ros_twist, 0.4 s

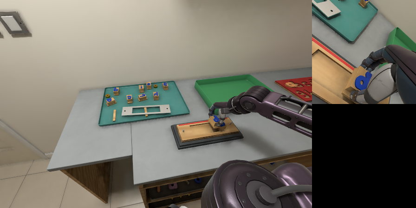R 249 -478 86, -5 11 -99, 88 -46 -10, 37, tips 12 13 105, 19 62 105, 5 63 105, -8 36 47, -18 35 43. Base. Head -37 43. Camera 115 -53 520, 58 -44 -68, -60 -80 0

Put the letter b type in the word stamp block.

twist: {linear: {x: -0.005, y: -0.010, z: -0.052}, angular: {x: 0.00, y: 0.00, z: -0.01}}
gripper: {position: 0.022}
thumb: {thumb_x: 0.004, thumb_y: 0.000, thumb_z: -0.001}
index: {index_x: 0.000, index_y: 0.000, index_z: 0.000}
middle: {middle_x: 0.000, middle_y: 0.000, middle_z: 0.000}
ring: {ring_x: 0.000, ring_y: 0.000, ring_z: 0.000}
little: {little_x: 0.000, little_y: 0.000, little_z: 0.000}
cmd_vel: {linear: {x: 0.000, y: 0.000}, angular: {z: 0.000}}
head: {pan: 0.00, tilt: 0.00}
